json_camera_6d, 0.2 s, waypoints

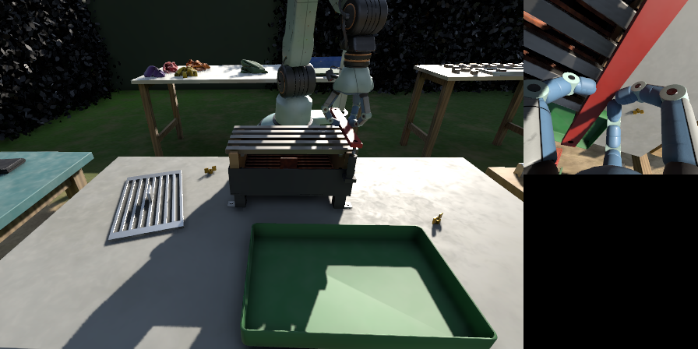R 228 -131 714, 2 86 51, 100 1 -5, 19, tips 0 -27 134, 9 10 130, -8 10 130. Base. Camera 451, -2 -87 -50
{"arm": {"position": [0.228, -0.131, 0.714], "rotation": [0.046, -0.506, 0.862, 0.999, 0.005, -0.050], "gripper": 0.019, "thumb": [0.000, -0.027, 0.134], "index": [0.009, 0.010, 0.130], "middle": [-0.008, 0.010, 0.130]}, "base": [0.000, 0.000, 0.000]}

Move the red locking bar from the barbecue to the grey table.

{"arm": {"position": [0.227, -0.136, 0.713], "rotation": [0.055, -0.505, 0.861, 0.998, 0.009, -0.058], "gripper": 0.004, "thumb": [0.000, -0.004, 0.116], "index": [0.009, -0.006, 0.123], "middle": [-0.009, -0.007, 0.123]}, "base": [0.000, 0.000, 0.000]}
